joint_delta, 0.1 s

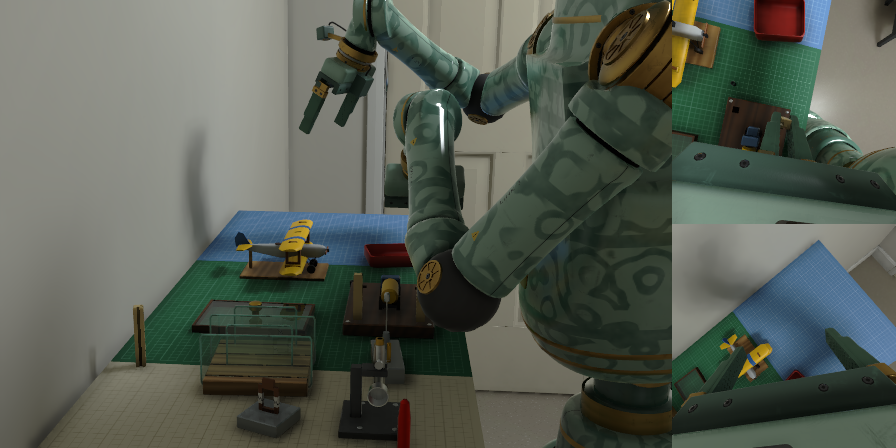R joints 36 65 -7 124 110 -138 -72, 452 -427 235, 41 -20 -89, -44 -90 -1, 110. L joints 42 -7 -66 112 84 -128 -138, 282 -155 100, 0 -43 -90, -100 2 0, 11. Torso joints 318. Base. Camera 324 1059 429, 7 -97 -25, -100 -7 1

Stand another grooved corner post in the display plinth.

R499499500500499500499500 L484505500497477513478489 B500500500
